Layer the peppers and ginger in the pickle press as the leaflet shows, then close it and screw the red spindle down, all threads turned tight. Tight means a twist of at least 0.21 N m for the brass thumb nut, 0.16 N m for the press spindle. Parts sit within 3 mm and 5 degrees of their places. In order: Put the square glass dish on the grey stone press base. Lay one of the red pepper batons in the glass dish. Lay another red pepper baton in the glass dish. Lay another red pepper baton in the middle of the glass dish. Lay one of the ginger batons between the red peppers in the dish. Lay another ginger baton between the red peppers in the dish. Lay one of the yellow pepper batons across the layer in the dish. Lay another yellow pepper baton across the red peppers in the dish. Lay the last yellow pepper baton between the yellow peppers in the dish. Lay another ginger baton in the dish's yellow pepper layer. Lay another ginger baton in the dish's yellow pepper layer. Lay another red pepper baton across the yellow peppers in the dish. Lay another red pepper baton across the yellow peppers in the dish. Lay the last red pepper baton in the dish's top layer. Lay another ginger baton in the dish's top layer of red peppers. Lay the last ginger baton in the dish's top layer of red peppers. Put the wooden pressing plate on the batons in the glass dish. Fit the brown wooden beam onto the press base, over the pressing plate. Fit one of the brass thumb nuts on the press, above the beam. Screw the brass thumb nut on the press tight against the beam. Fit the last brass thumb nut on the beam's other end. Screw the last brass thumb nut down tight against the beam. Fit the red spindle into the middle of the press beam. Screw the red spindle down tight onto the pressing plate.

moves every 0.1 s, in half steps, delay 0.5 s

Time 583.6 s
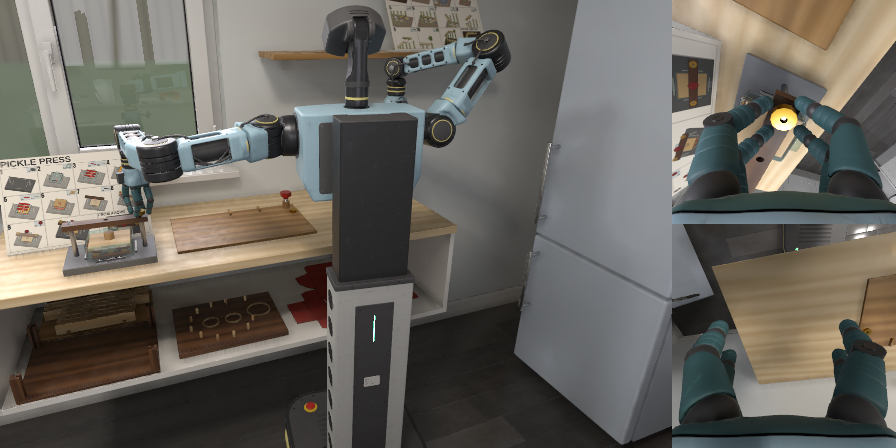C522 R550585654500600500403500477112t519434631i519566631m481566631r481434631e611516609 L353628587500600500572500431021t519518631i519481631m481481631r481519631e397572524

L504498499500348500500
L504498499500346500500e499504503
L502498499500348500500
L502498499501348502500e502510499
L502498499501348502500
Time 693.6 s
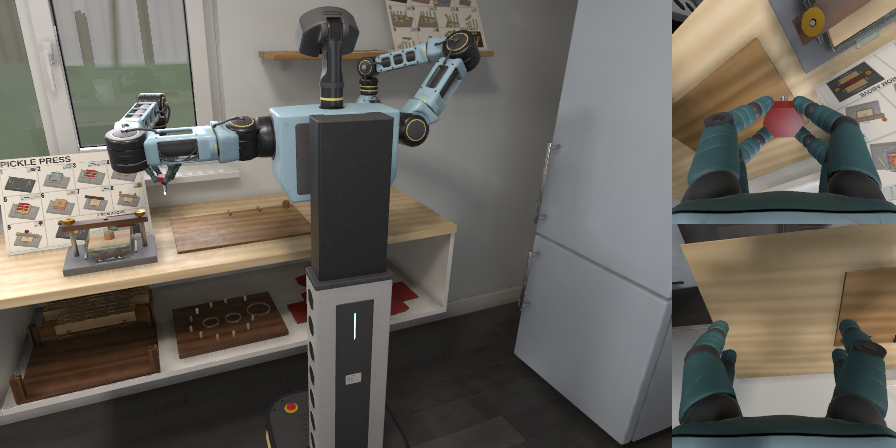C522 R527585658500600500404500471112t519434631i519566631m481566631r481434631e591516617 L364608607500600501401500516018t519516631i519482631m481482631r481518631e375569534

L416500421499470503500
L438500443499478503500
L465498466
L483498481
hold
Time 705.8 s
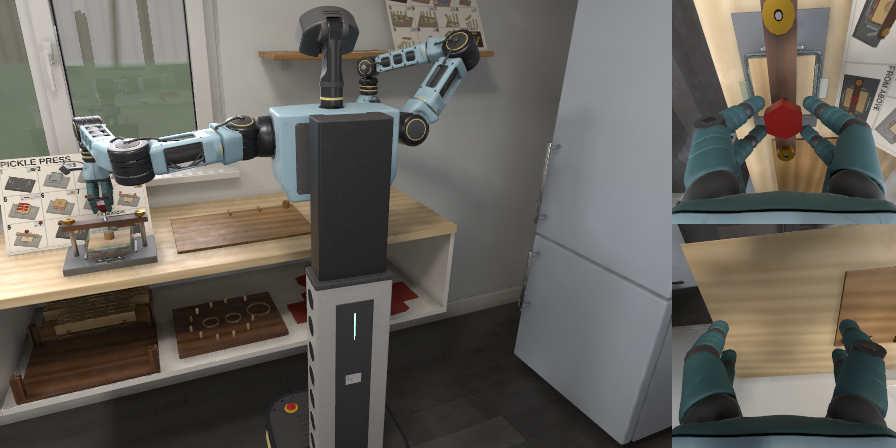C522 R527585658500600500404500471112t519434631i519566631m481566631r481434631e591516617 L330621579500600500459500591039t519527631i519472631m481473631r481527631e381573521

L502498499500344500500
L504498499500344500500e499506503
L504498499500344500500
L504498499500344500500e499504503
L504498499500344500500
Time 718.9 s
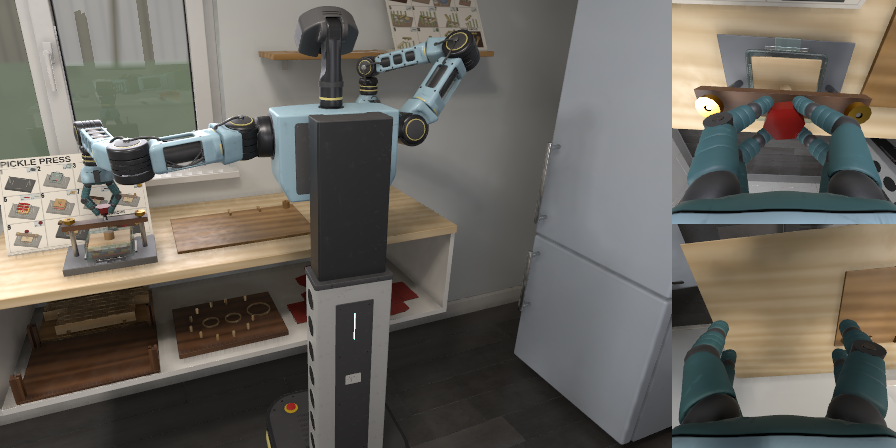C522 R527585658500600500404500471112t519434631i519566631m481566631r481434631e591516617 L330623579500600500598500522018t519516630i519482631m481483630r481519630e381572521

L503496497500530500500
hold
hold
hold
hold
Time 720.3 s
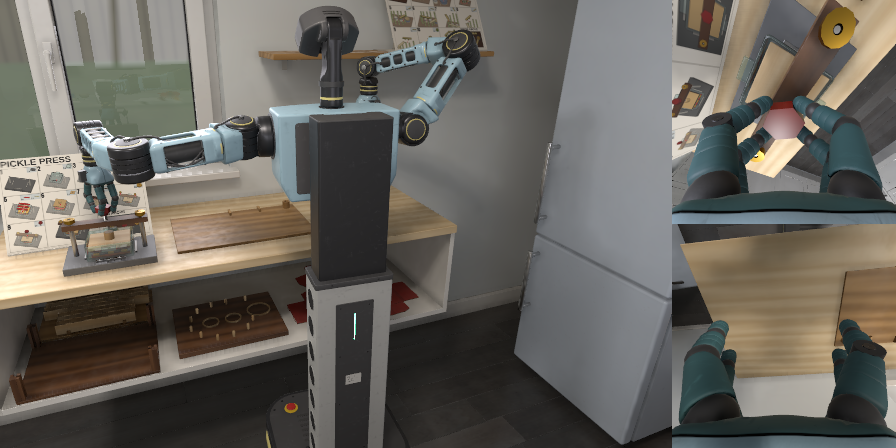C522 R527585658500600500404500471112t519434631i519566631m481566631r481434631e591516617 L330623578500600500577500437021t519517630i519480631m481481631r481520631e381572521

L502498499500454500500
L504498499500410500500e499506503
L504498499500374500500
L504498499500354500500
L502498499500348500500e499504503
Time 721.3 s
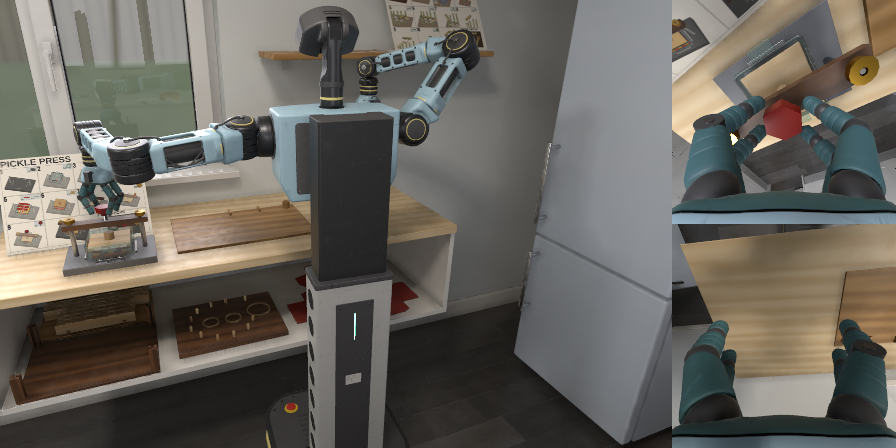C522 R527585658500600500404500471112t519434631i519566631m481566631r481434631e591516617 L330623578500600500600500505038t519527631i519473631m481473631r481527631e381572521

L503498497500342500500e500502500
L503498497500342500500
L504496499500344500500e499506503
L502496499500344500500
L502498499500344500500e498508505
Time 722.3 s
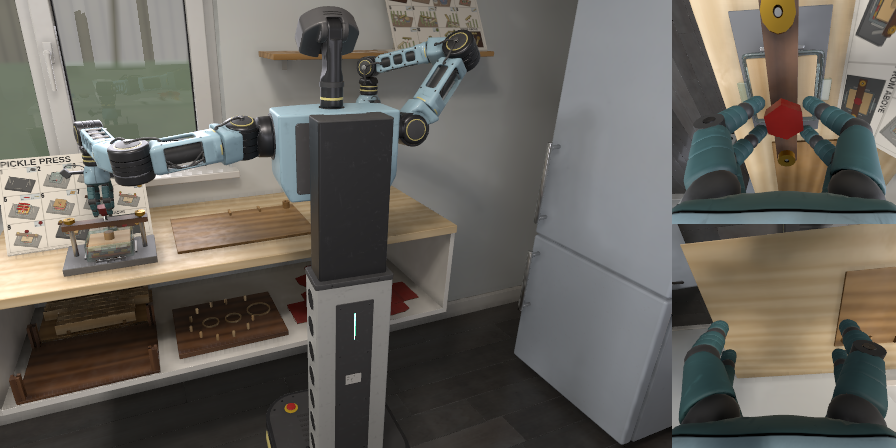C522 R527585658500600500404500471112t519434631i519566631m481566631r481434631e591516617 L330623578500600500450500587038t519527631i519473631m481473631r481527631e381573521

L501498497500344500500e499504503
L501498497500342500500
L503498497500342500500
L504498499500342500500e499504503
L504498499500344500500
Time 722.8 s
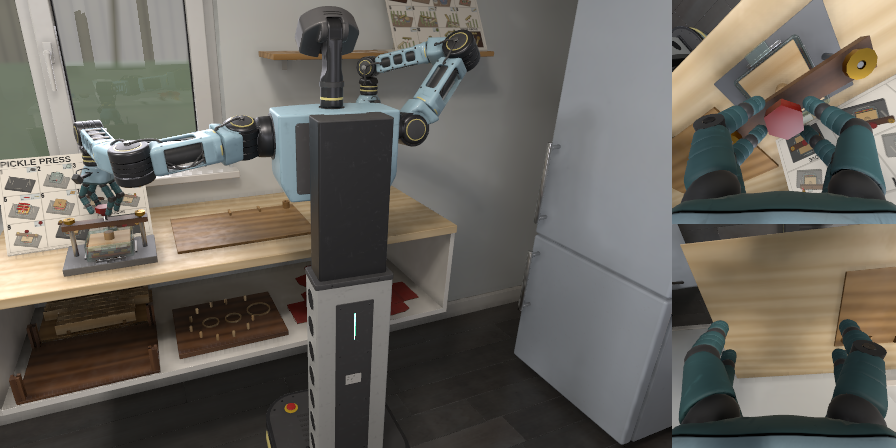C522 R527585658500600500404500471112t519434631i519566631m481566631r481434631e591516617 L330623579500600500400500502038t519527631i519473631m481473631r481527631e381574521

L504498499500344500500e502508499
L504498499500344500500
L504498499500350500500t500496500i500505500m500505500r500496500
L502498499500388500500e502506499
Li500505500
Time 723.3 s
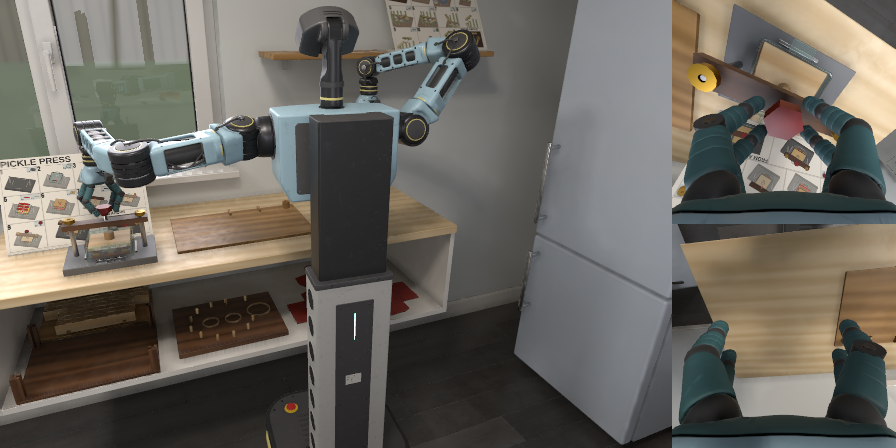C522 R527585658500600500404500471112t519434631i519566631m481566631r481434631e591516617 L330623578500600500438500422038t519527631i519473631m481473631r481527631e381574521

L502498499502470499500t500496500i500505500m500505500r500496500
Li500505500m500505500r500496500
L503498497t500496500i500505500m500501500
Lt500501501i500505500m500499500r500496501
Li500505500
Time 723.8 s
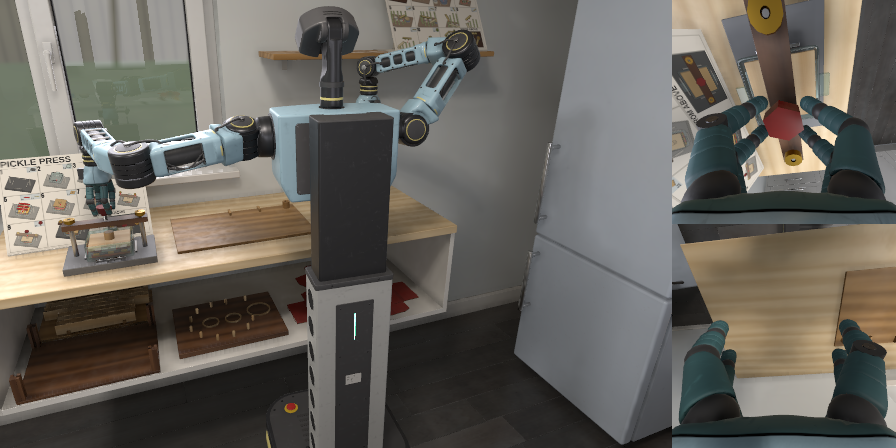C522 R527585658500600500404500471112t519434631i519566631m481566631r481434631e591516617 L330623579500600500528500404030t519523630i519477631m481477631r481523631e381575522

Li500502500r500501500
Lt500495499i500506498m500508498r500495498
Lt500491497i500512496m500514496r500489496
Lt500488496i500516493m500519494r500484494
L503498497500508500500m500517494
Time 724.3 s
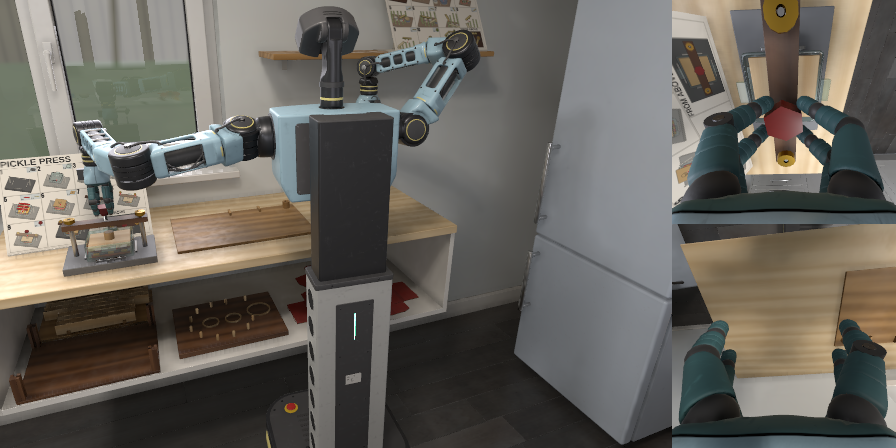C522 R527585658500600500404500471112t519434631i519566631m481566631r481434631e591516617 L330623578501600500533500406023t519522631i519483631m481476631r481519632e381576522

L503498497500546500500
L503498497500590500500
L503498497501626502500e501496497
L503498497501646502500
L503498497500654500500e499502503
L501498497500656500500
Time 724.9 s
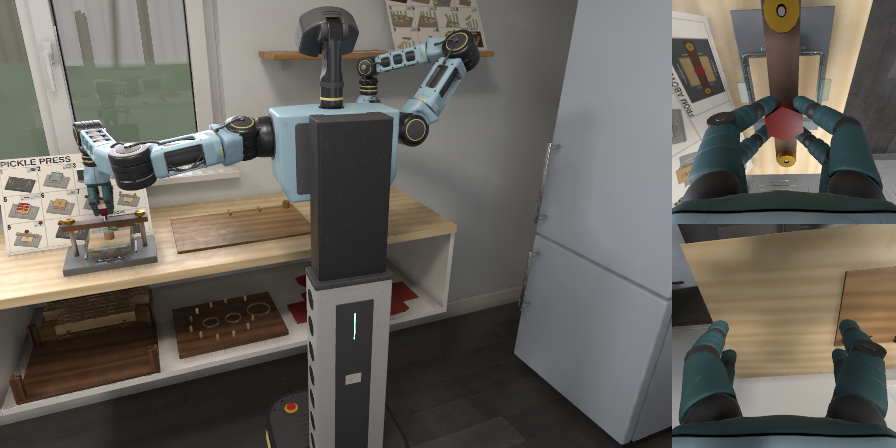C522 R527585658500600500404500471112t519434631i519566631m481566631r481434631e591516617 L330624579501600500531500405015t519516630i519486630m481480631r481518630e381576522

L501498497500656500500
L502498499500658500500e500496500
L502498499500658500500
L502498499500658500500
L502498499501656502500e500500500
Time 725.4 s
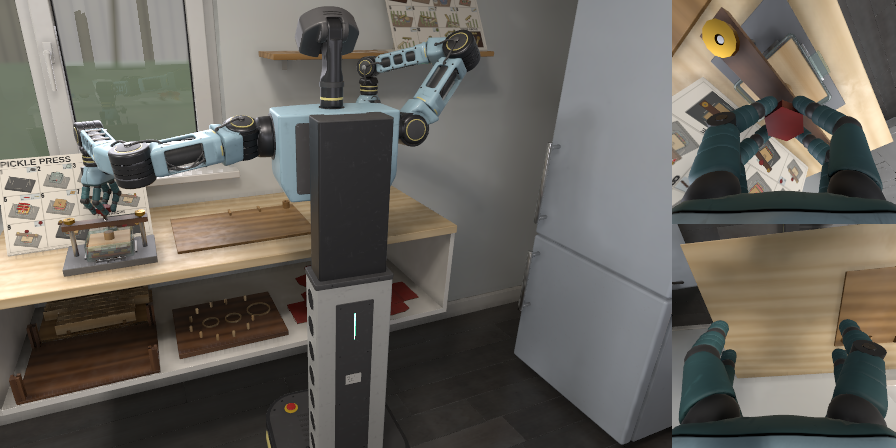C522 R527585658500600500404500471112t519434631i519566631m481566631r481434631e591516617 L331624579500600500461500408014t520516630i519486630m481480631r481518630e381575521

L502498499501656502500
L502498499501656502500
L502498499500658500500e500498500
L502498499500658500500
L504498501500658500500
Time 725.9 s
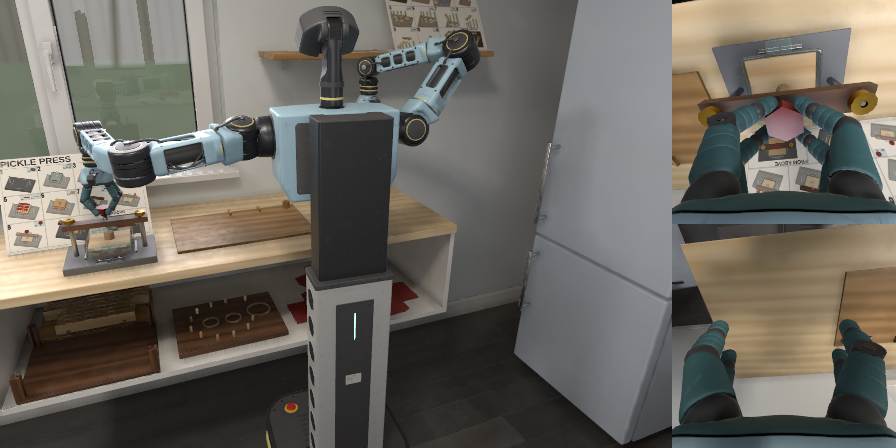C522 R527585658500600500404500471112t519434631i519566631m481566631r481434631e591516617 L330624578501600500400501495014t520516630i519486630m481480631r481518630e381574522

L504498501500656500500e500500500
L504498501500656500500
L504498501500658500500
L504498501500658500500e500500500
L504498501500658500500
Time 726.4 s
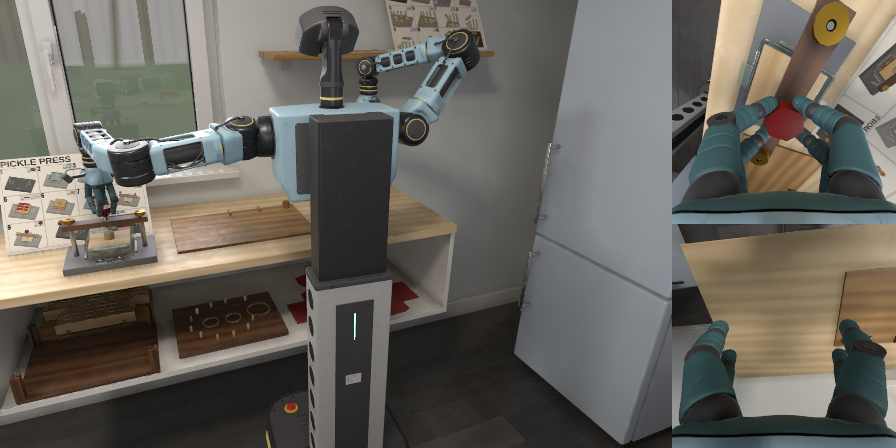C522 R527585658500600500404500471112t519434631i519566631m481566631r481434631e591516617 L330624578500600500444500583014t520516630i519486630m481480631r481518630e381573521

L506498498500658500500
L506498498500656500500e500500500
L506498498502656499500
L506498498502656499500
L506498498500658500500e500500500
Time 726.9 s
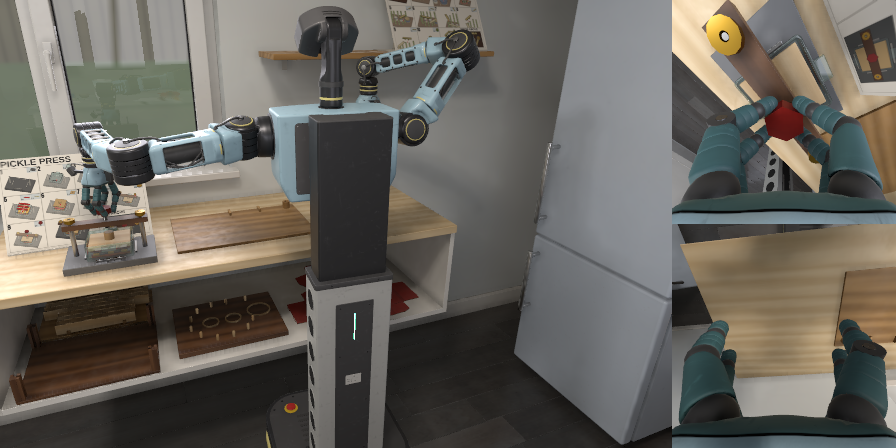C522 R527585658500600500404500471112t519434631i519566631m481566631r481434631e591516617 L330625578500600500541500591014t520516630i519486630m481480631r481518630e381573521

L506498498500658500500
L506498498500650500500
L506498498500612500500
hold
L503496497
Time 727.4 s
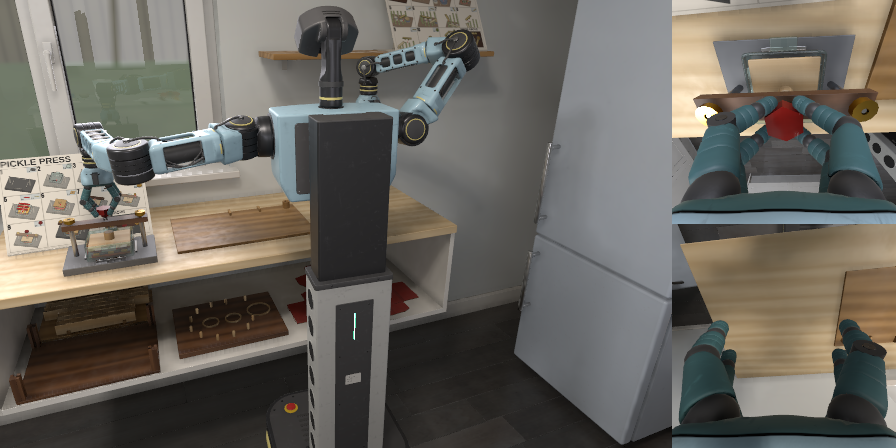C522 R527585658500600500404500471112t519434631i519566631m481566631r481434631e591516617 L330625579500600500599500512014t520516630i519486630m481480630r481518630e381572521

hold
hold
hold
Lt499494498i500513495m500515495
Lt499498499i500507497m500510497r500491497
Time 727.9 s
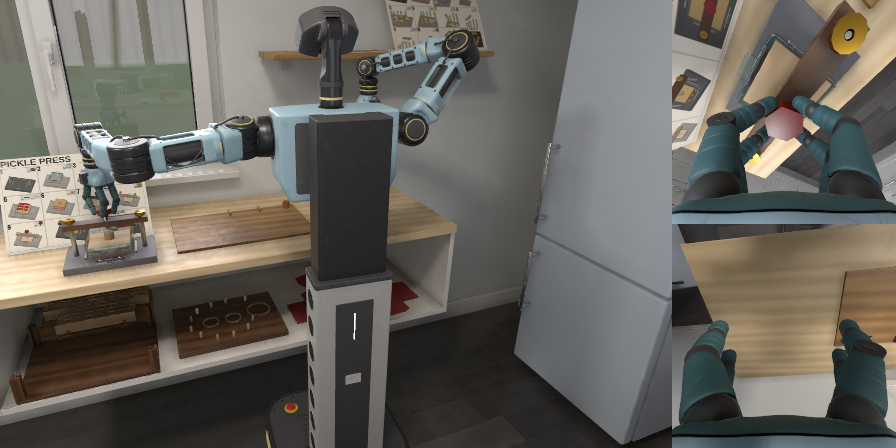C522 R527585658500600500404500471112t519434631i519566631m481566631r481434631e591516617 L330625579500600500581500441014t520516630i519486630m481480631r481518630e381572521

Lt499505501i500496500m500500499r500501500
Lt499510502i500488501m500493501r500508501
Lt499511502i500487501m500493501r500509501
Lt499510501i500488501m500493501r500510501
Lt500504500i500494500m500496500r500505500
Li500498500m500499500r500502500
L502500499500494500500t500499500i500501500
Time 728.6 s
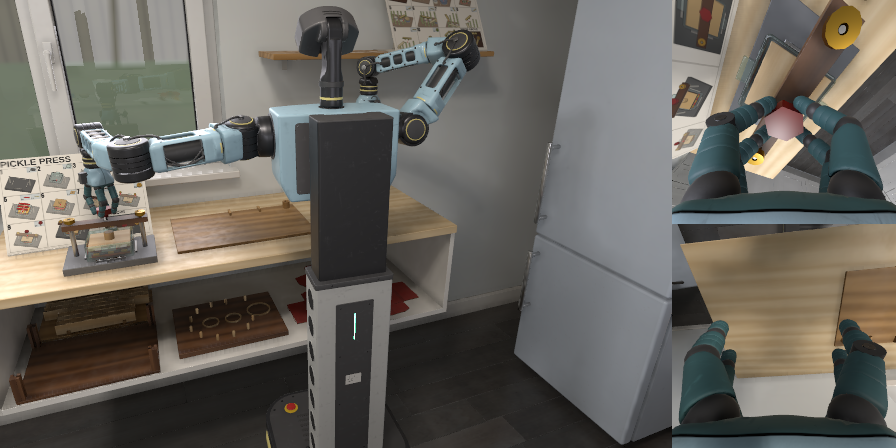C522 R527585658500600500404500471112t519434631i519566631m481566631r481434631e591516617 L330625579500600500578500437021t519520630i519482630m481478631r481520631e381572521

L504498499500456500500i500501500e499508503
L504498499500412500500t500499500
L504498499500374500500
L504498499500354500500e499504503
L504498499500346500500
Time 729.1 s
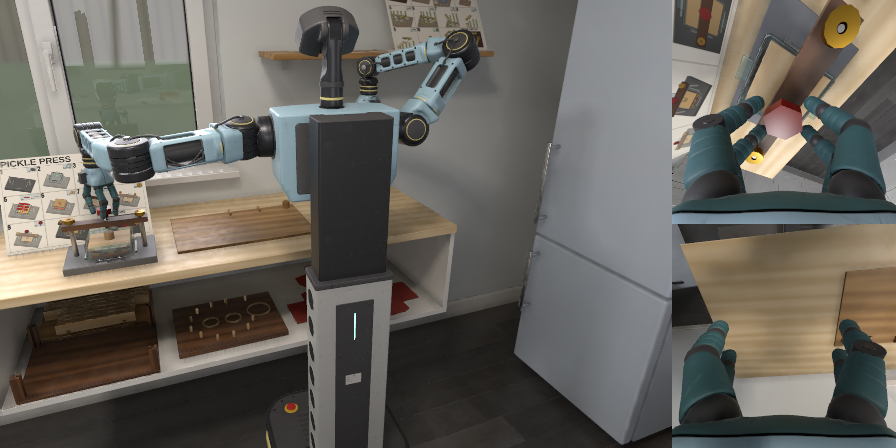C522 R527585658500600500404500471112t519434631i519566631m481566631r481434631e591516617 L330625578500600500578500438040t519528631i519472631m481472631r481528631e381572521

L504498499500344500500
L504498499501344502500e500504500
L502498499501344502500
L502496499501344502500e499508503
L501498497500344500500
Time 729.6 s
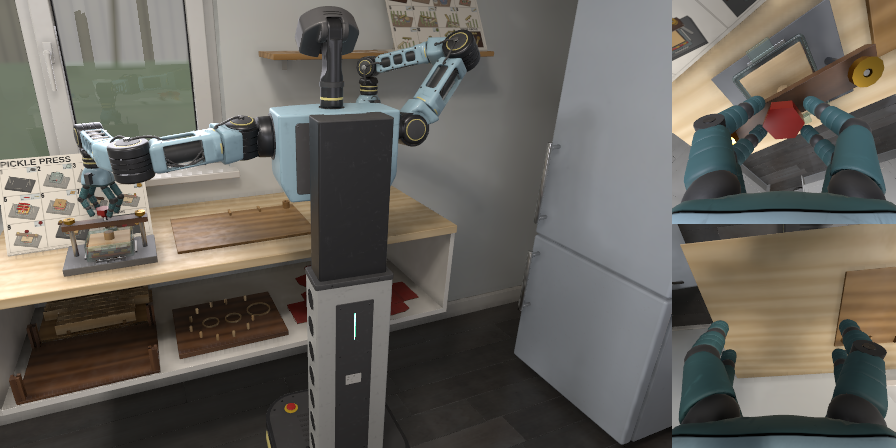C522 R527585658500600500404500471112t519434631i519566631m481566631r481434631e591516617 L330625578500600500600500506039t519528631i519473631m481473631r481528631e381572521

L503498497500344500500
L503498497500344500500e500502500
L504498499500342500500
L504498499500342500500e499506503
L504498499500342500500
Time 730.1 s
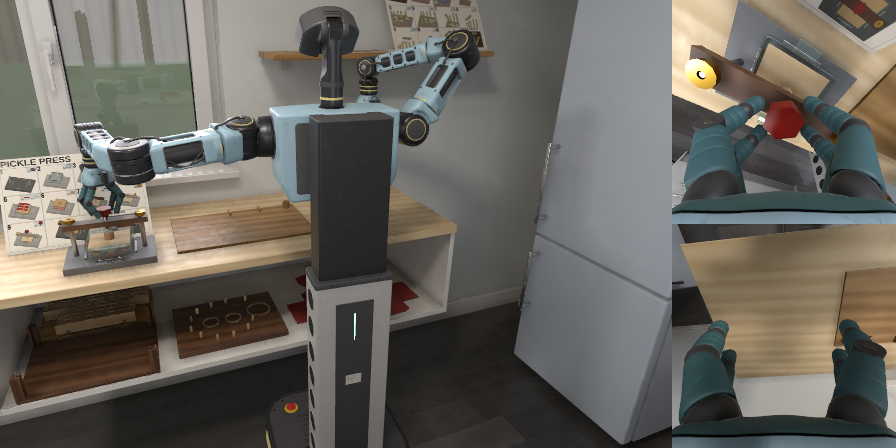C522 R527585658500600500404500471112t519434631i519566631m481566631r481434631e591516617 L330625579500600500548500588039t519528631i519473631m481473631r481528631e381573521

L504498499500344500500e499506503
L502498499500344500500
L502498499500344500500e499506503
L502498499500344500500
L504498499500344500500e499506503
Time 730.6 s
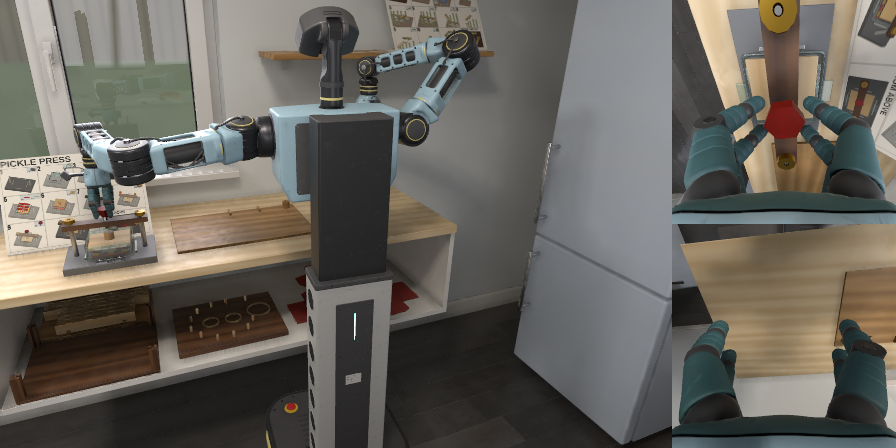C522 R527585658500600500404500471112t519434631i519566631m481566631r481434631e591516617 L330625578500600500450500586039t519528631i519473631m481473631r481528631e381573521

L503498497500344500500
L503498497500344500500e499506503
L503498497500342500500
L502498499500342500500
L502498499500342500500e498506505
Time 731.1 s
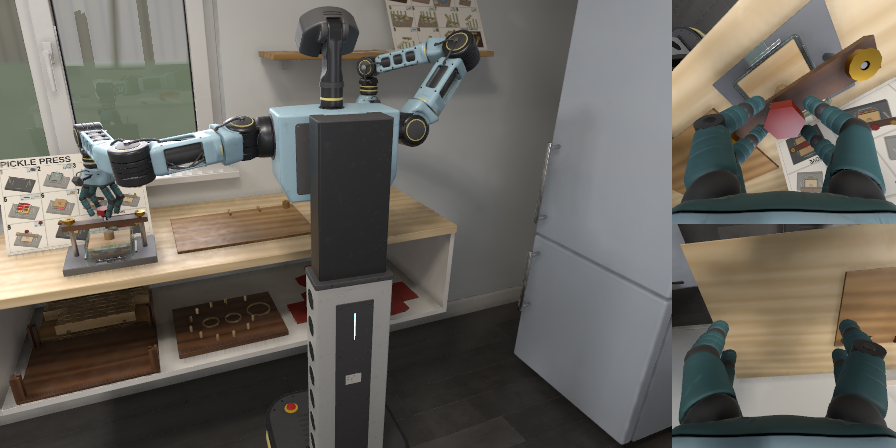C522 R527585658500600500404500471112t519434631i519566631m481566631r481434631e591516617 L330625579500600500401500513039t519528631i519473631m481473631r481528631e381574521

L502498499500344500500
L504498499500344500500
L504498499500352500500t500494500i500505500m500506500r500495500e502508499
L504498499500388500500
Lt500494500i500505500r500495500
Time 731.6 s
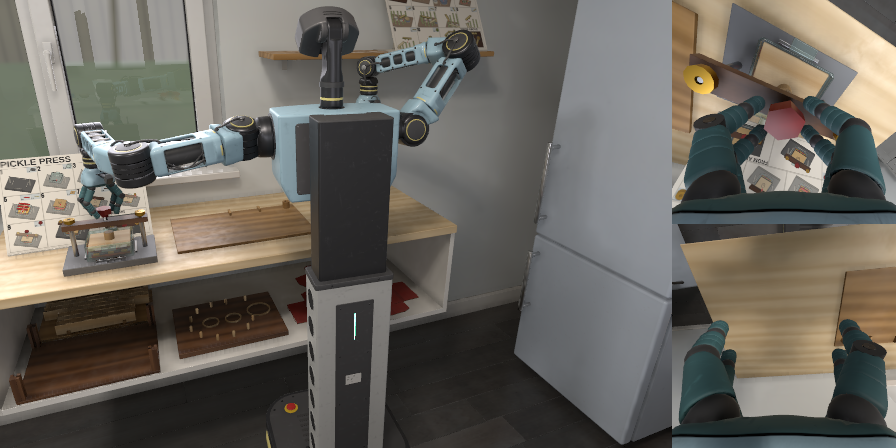C522 R527585658500600500404500471112t519434631i519566631m481566631r481434631e591516617 L330625578500600500446500416039t519528631i519473631m481473631r481528631e381575521

Lt500494500i500505500m500506500r500495500
Lt500494500i500505500m500506500r500495500
Lt500494500i500505500m500506500r500495500
Lt500494500i500505500m500501500r500499500
Lt500496498i500506498m500507498r500493498
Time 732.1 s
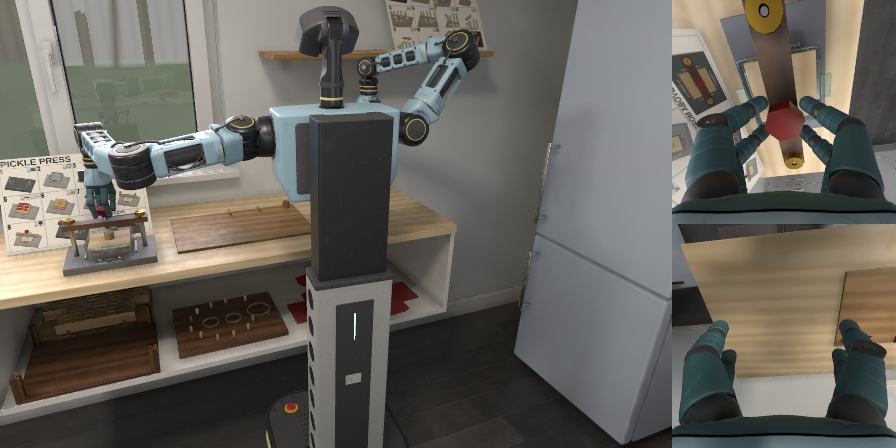C522 R527585658500600500404500471112t519434631i519566631m481566631r481434631e591516617 L330625579500600500528500404029t519522631i519477631m481478631r481524631e381576522

Lt500492497i500512496m500513495r500487496
Lt500491495i500515494m500516493r500484494
L501498497500508500500t500493497i500511496m500512495r500488496
L503496497500544500500i500511496r500488496
L503496497500590500500m500512496
L504498499500626500500i500512496r500487496e500498500
L502498499500646500500t500492497i500513495m500513495r500486495
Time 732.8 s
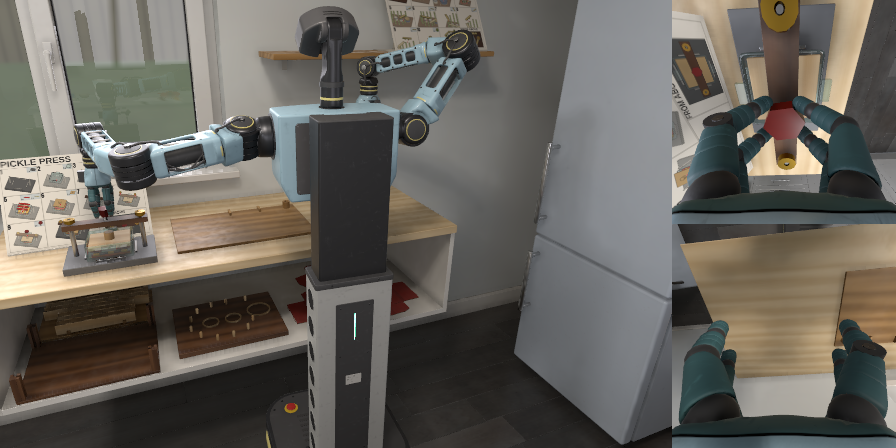C522 R527585658500600500404500471112t519434631i519566631m481566631r481434631e591516617 L330625579500600500532500405019t519516631i519481631m481483631r481520631e381576522

L502498499500652500500t500491497i500515494m500515494r500485494
L502498499500656500500i500516494m500516494r500483494e500498500
L502498499500656500500
L502498499500658500500
L504498499500658500500e500500500
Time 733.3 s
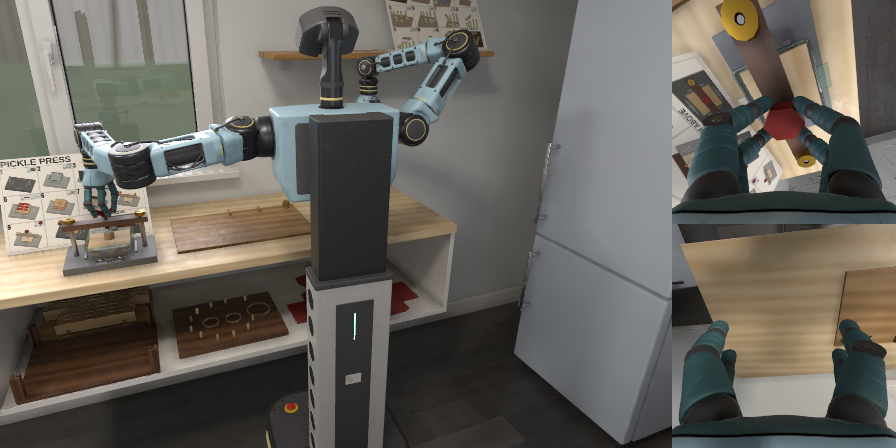C522 R527585658500600500404500471112t519434631i519566631m481566631r481434631e591516617 L330625578500600500480500402019t519516631i519481631m481483631r481520631e381575522

L504498499500658500500
L504498499500656500500
L504498499500656500500e500500500
L504498499500656500500
L504498499500658500500
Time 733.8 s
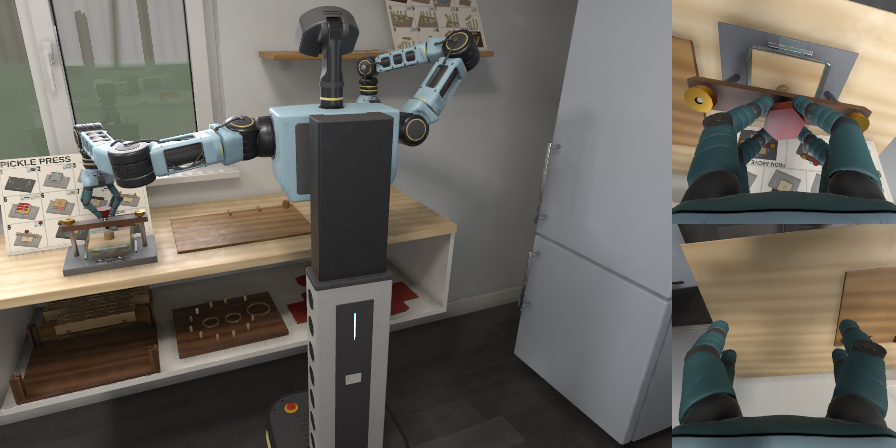C522 R527585658500600500404500471112t519434631i519566631m481566631r481434631e591516617 L330625578500600500406500466018t519516631i519481631m481483631r481519631e381574521

L504498499500658500500e500498500
L504498499500658500500
L504498499500658500500
L504498499500656500500e500500500
L504498499500656500500
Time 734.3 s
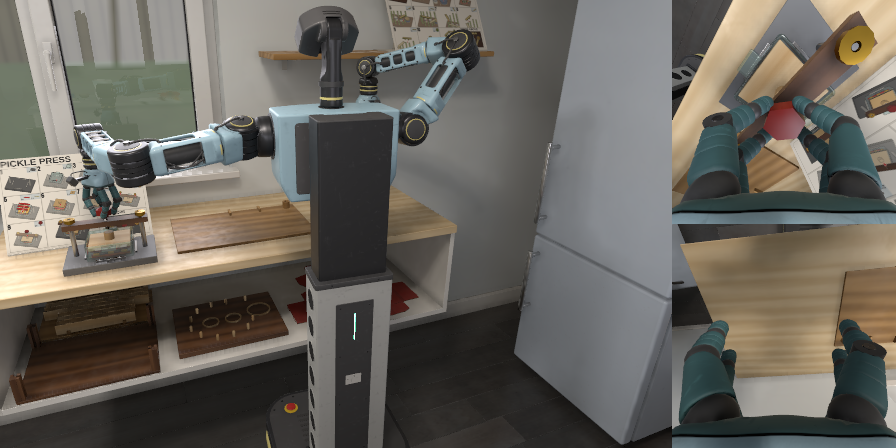C522 R527585658500600500404500471112t519434631i519566631m481566631r481434631e591516617 L330626578500600500422500562018t519516631i519481631m481483631r481519631e381574521

L504498499500656500500
L506498498500658500500e500500500
L506498498500658500500
L506498498502658499500
L504498499502656499500e500498500
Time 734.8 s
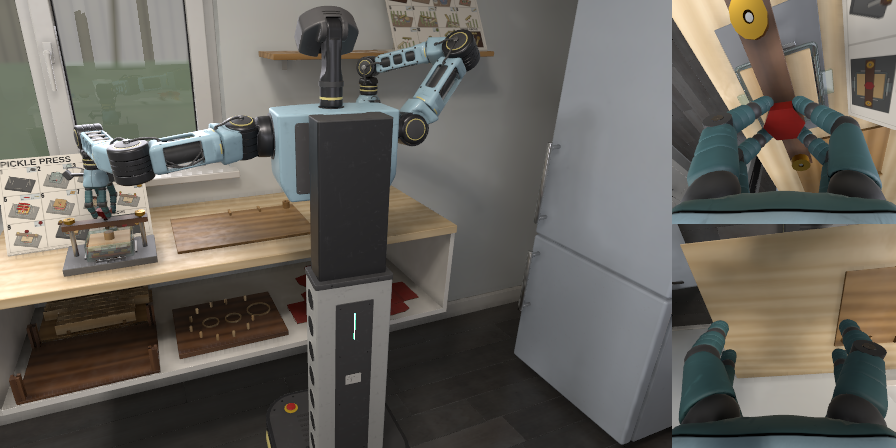C522 R527585658500600500404500471112t519434631i519566631m481566631r481434631e591516617 L330626578500600500512500599018t519516631i519481631m481483631r481519631e381573521

L504498499500656500500
L503498497500656500500e500500500
L503498497500658500500
L503498497500650500500
L503498497500612500500e500500500
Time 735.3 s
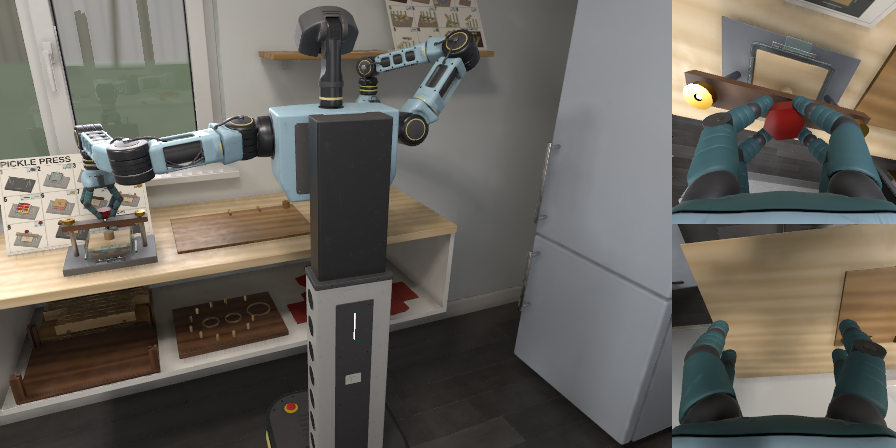C522 R527585658500600500404500471112t519434631i519566631m481566631r481434631e591516617 L330626579500600500591500541018t519516631i519481631m481483631r481519631e381573521

hold
L503496497500530500500
hold
hold
hold
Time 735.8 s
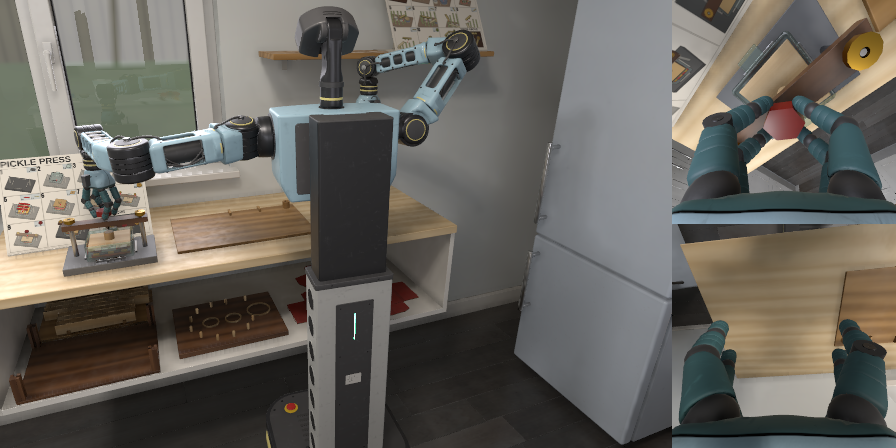C522 R527585658500600500404500471112t519434631i519566631m481566631r481434631e591516617 L330626579500600500585500448018t519516631i519481631m481483631r481519631e381572521

hold
Lt499493498i501512496m501512496r501487496
Lt500498500i500504499m500504499r500496499
Lt500501500i500499500m500499500r500501500
Lt500503500i500497500m500497500r500503500
Lt500505500i500495500m500495500r500505500
Lt500511500i500491500m500491500r500509500
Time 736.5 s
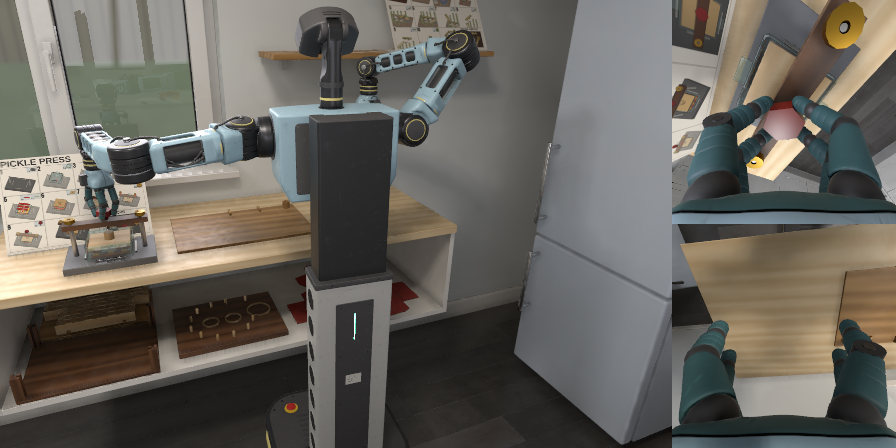C522 R527585658500600500404500471112t519434631i519566631m481566631r481434631e591516617 L330626578500600500577500437020t519517631i519480631m481482631r481520631e381572521

Li500492500r500505500
Lt500506500i500497500m500495500
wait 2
L502498499500492500500
L504498499500456500500
L504498499500412500500
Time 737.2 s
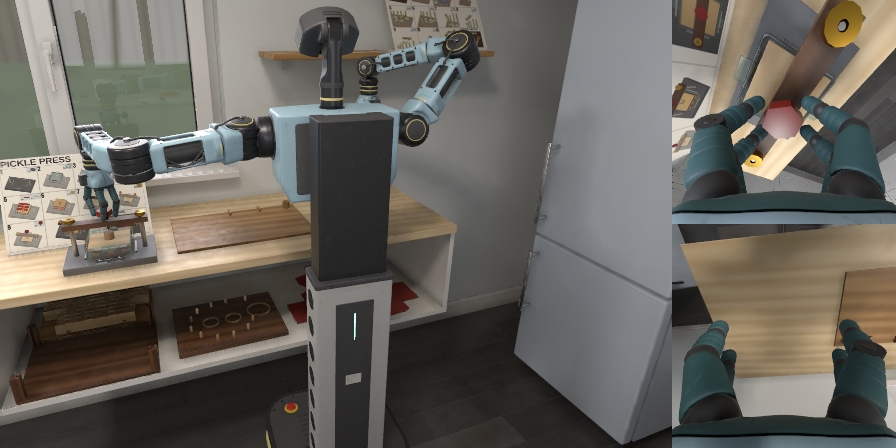C522 R527585658500600500404500471112t519434631i519566631m481566631r481434631e591516617 L330626578500600500578500437039t519527631i519472631m481473632r481527631e381572521

L504498499500374500500e499504503
L502498499501356502500
L502498499501348502500
L504498499500346500500e503506497
L504498499500344500500
L504498499500344500500
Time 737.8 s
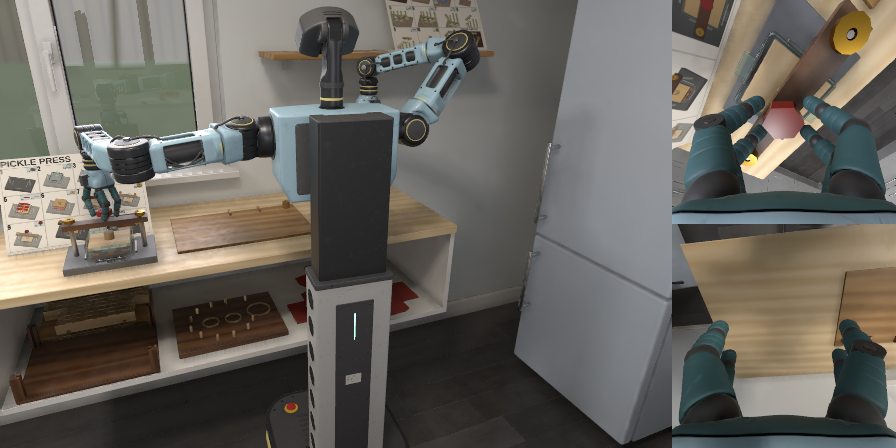C522 R527585658500600500404500471112t519434631i519566631m481566631r481434631e591516617 L330626578500600500587500451039t519528631i519472631m481472631r481527631e381572521

L502498499500344500500e499504503
L502498499501344502500
L504498499501344502500
L503498497500344500500e499506503
L503498497500346500500
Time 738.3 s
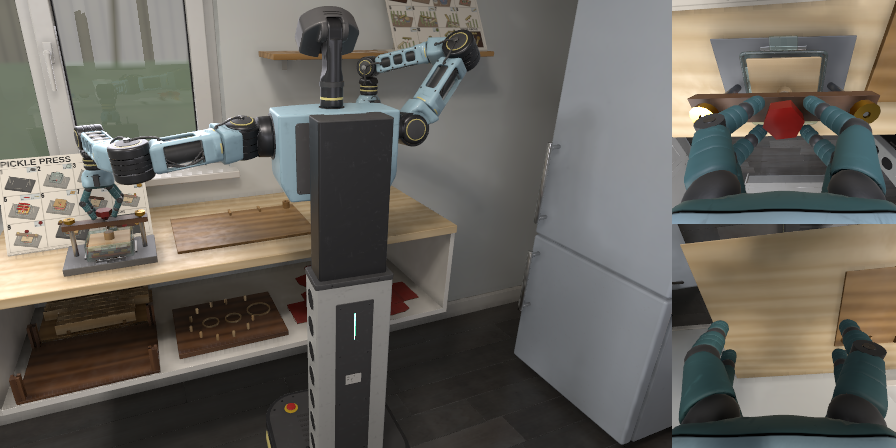C522 R527585658500600500404500471112t519434631i519566631m481566631r481434631e591516617 L330626578500600500585500552039t519528631i519472631m481472631r481527631e381573521

L501498497500346500500
L502498499500346500500e499504503
L502498499500344500500
L504498499500344500500e499508503
L504498499500344500500
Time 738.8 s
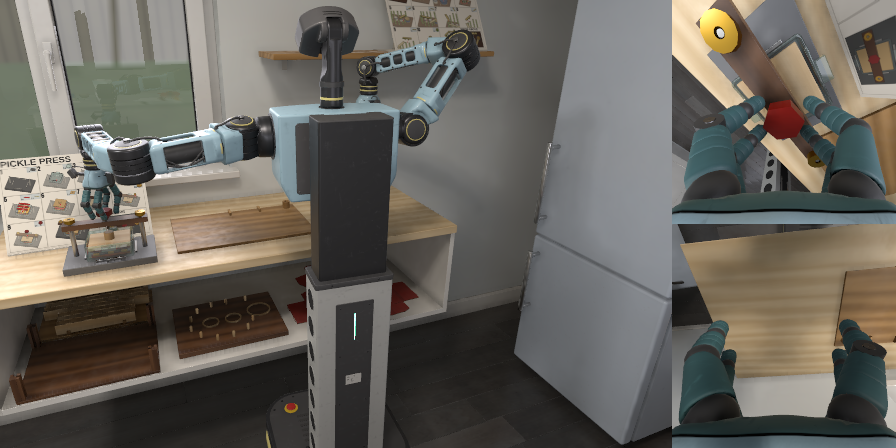C522 R527585658500600500404500471112t519434631i519566631m481566631r481434631e591516617 L330626578500600500500500600039t519528631i519472631m481472631r481527631e381573521

L504498499500344500500
L504496499500344500500e499504503
L502498499500344500500
L501498497500344500500
L501498497500344500500e499506503
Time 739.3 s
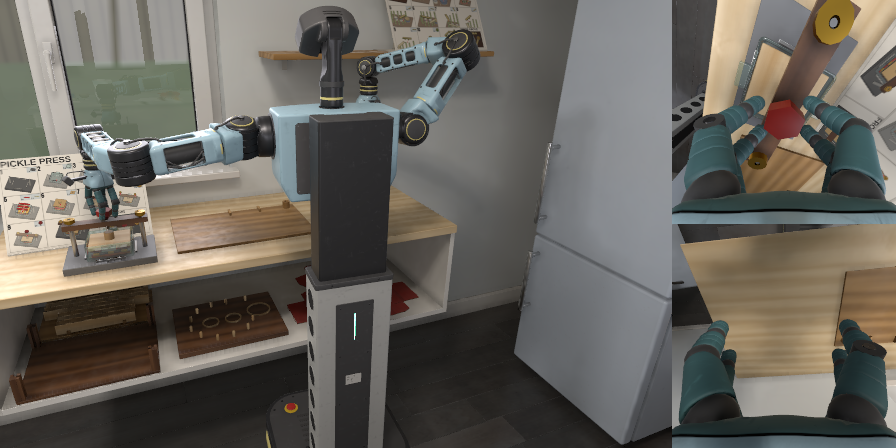C522 R527585658500600500404500471112t519434631i519566631m481566631r481434631e591516617 L330626578500600500415500553039t519528631i519472631m481472631r481527631e381574521

L504498499500352500500t499495500i500505500m500506500r500495500
L504498499500390500500
L504498499500434500500t500495500i500505500m500506500r500494500
Lt500495500i500505500m500506500r500494500
Lt500495500i500505500m500506500r500495500
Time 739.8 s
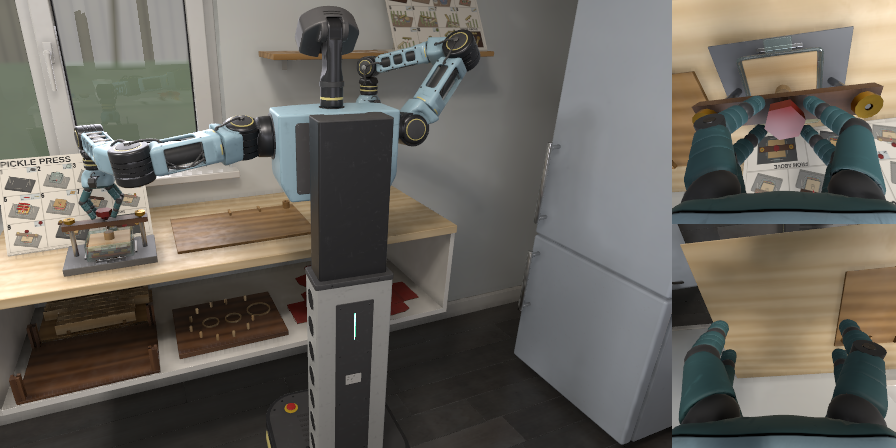C522 R527585658500600500404500471112t519434631i519566631m481566631r481434631e591516617 L330626578500600500410500456039t519528631i519472631m481472631r481527631e381574521

Lt500495500i500505500m500506500r500499500
Lt500500499i500505500m500501500
Lt500501500i500506500
Li500506500m500500499
Li500507499
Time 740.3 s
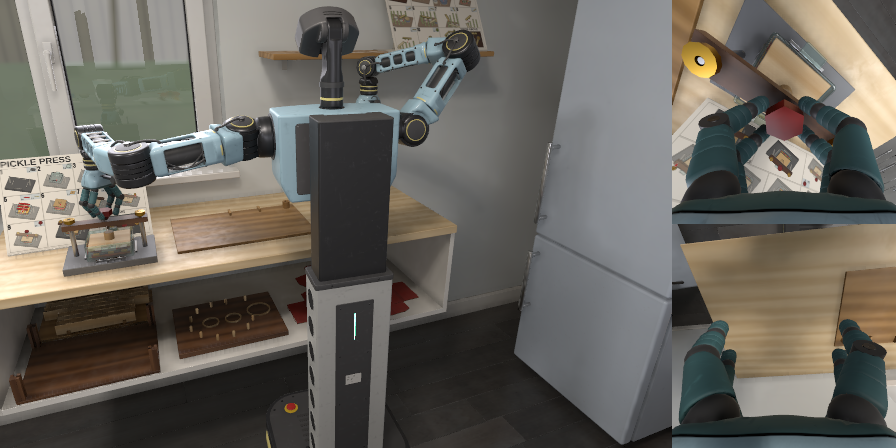C522 R527585658500600500404500471112t519434631i519566631m481566631r481434631e591516617 L330626578500600500449500414027t519521631i519478631m481479632r481521631e381575521

Li500507499
Li500508499
hold
Li500508499
Li500509499
Li500510498
Li500511498
Lt500497499i500509496m500503499r500495498
Lt500493498i500515494m500510497r500489497
Lt500489496i500520490m500516494r500482494
L501498496500508500500t500490496i500522489m500517494r500481493
L501498496500544500500t500491497i500523489r500481493
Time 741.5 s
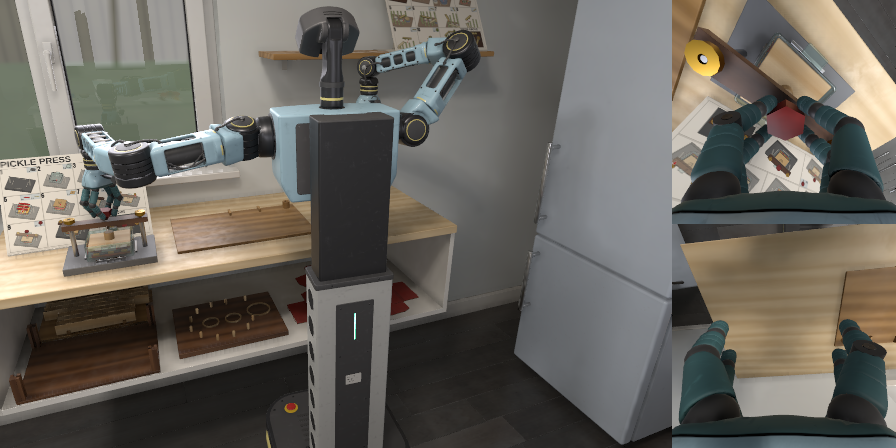C522 R527585658500600500404500471112t519434631i519566631m481566631r481434631e591516617 L331626579500600500450500414017t519520631i519486633m481482631r481522631e381575521

L501498496500588500500i500522490e499502503
L501498497500624500500r500482494
L501498497500642500500
L501498497500650500500e500498500
L499498498501654502500
L499498498501654502500
L500498500501654502500e500498500
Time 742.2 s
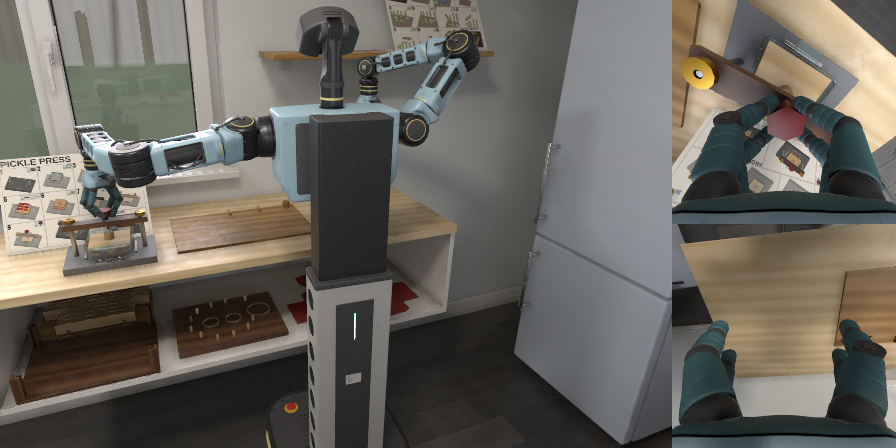C522 R527585658500600500404500471112t519434631i519566631m481566631r481434631e591516617 L331626579501600500424500434013t519516630i519487633m481484630r481520631e381575521

L500498500500654500500
L500498500500654500500
L501498502500654500500e500498500
L503498501501654502500
L503498501501654502500e500504500
